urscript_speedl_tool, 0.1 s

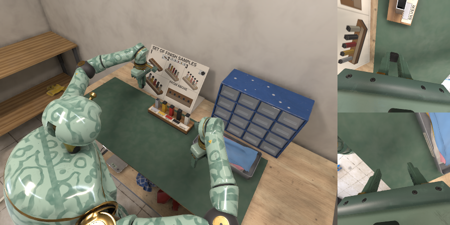R 168 723 426, 0 100 0, 85 1 53, 66. L -122 728 921, 1 100 0, -61 0 -79, 20. Base. Camera 884, 3 72 69, 100 -5 0

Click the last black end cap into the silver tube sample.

speedl(in_tool([0.000, 0.000, 0.000, 0.00, 0.00, 0.00]), a=5) # right
rq_move(101) # right
speedl(in_tool([0.186, -0.014, 0.011, 0.00, 0.00, 0.00]), a=5) # left
rq_move(230) # left
set_base([0.000, 0.000, 0.00])
